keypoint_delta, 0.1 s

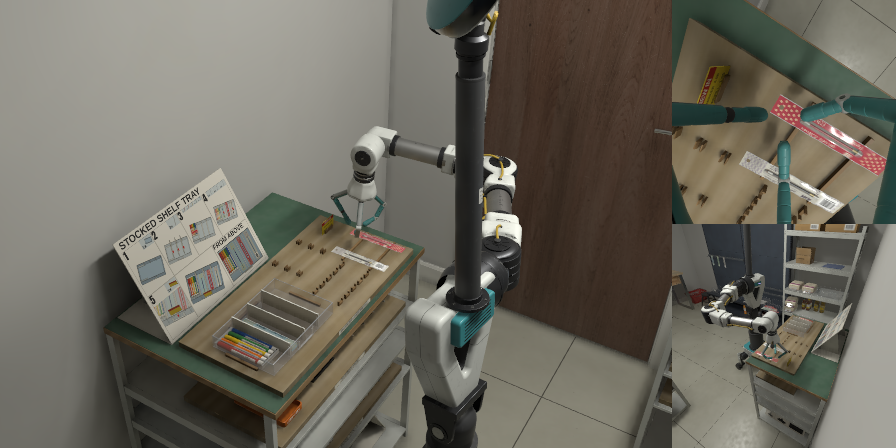R 53 1456 1966, -10 99 6, 84 11 -53, 40, tips 0 -26 168, 23 13 168, -23 13 167. Base. Camera 1491, 0 59 81, 100 0 0

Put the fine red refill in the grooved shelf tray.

R503506505504501498496500503t500500500i500500500m500500501 B500500500
